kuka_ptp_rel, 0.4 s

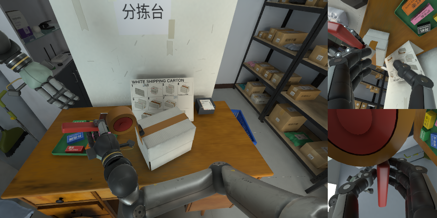R joints 43 7 -91 113 71 -44 -158, 532 162 333, 90 43 1, -14 31 -94, 16, tips 0 -17 144, 23 18 147, 0 16 147, -23 14 146. L joints 126 38 -122 71 -73 55 -31, 619 245 410, -1 -51 -86, 93 31 -19, 44, tips 0 32 145, 23 -30 146, 0 -30 146, -23 -30 146. Torso joints 768. Base. Head -11 40. Camera 138 -10 719, 75 -15 -65, -19 -98 0

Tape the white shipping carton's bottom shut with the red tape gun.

R: PTP_REL {A1 5.62, A2 25.47, A3 4.36, A4 11.91, A5 -17.59, A6 -0.30, A7 27.16}
R: GRIP(1.0)
L: PTP_REL {A1 0.46, A2 0.45, A3 -1.08, A4 -0.75, A5 -0.48, A6 1.11, A7 -1.71}
L: GRIP(43.6)
